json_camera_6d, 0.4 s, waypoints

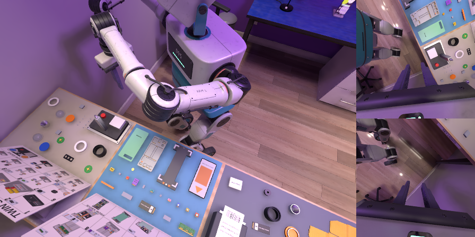R -349 -363 981, -2 49 87, -99 8 -7, 41. L -226 -153 749, -2 50 87, -69 62 -37, 37. Base. Camera 826, 2 -49 -87
{"right": {"position": [-0.349, -0.363, 0.981], "rotation": [0.107, 0.866, -0.489, -0.994, 0.084, -0.068], "gripper": 0.041}, "left": {"position": [-0.226, -0.153, 0.749], "rotation": [0.726, 0.603, -0.330, -0.687, 0.625, -0.372], "gripper": 0.037}, "base": [0.000, 0.000, 0.000]}

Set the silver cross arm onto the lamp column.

{"right": {"position": [-0.348, -0.364, 0.981], "rotation": [0.106, 0.866, -0.489, -0.994, 0.082, -0.070], "gripper": 0.041}, "left": {"position": [-0.226, -0.154, 0.749], "rotation": [0.726, 0.602, -0.331, -0.687, 0.624, -0.372], "gripper": 0.037}, "base": [0.000, 0.000, 0.089]}
